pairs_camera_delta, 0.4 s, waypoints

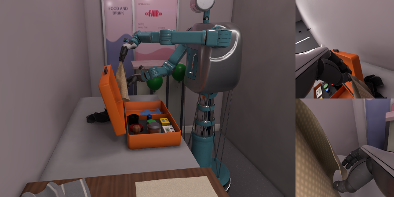R -153 -91 1514, -78 63 -6, -31 -30 90, 48, tips 15 16 124, 21 78 125, 4 78 125. L -168 -249 1403, -37 93 3, 19 4 98, 0, tips 15 -38 125, 22 -49 125, 5 -46 125. Base. Camera 1340, 0 -95 -31

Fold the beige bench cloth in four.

R: position x=+0 y=+0 z=+0 grip=+1 thumb thumb_x=+0 thumb_y=+0 thumb_z=+0 index index_x=+0 index_y=+0 index_z=+0 middle middle_x=+0 middle_y=+0 middle_z=+0 | L: position x=+0 y=+0 z=+0 thumb thumb_x=+1 thumb_y=-14 thumb_z=-5 index index_x=-2 index_y=+8 index_z=-4 middle middle_x=+0 middle_y=+2 middle_z=-1 | base forward=+0 left=+0 turn_left=+0.0
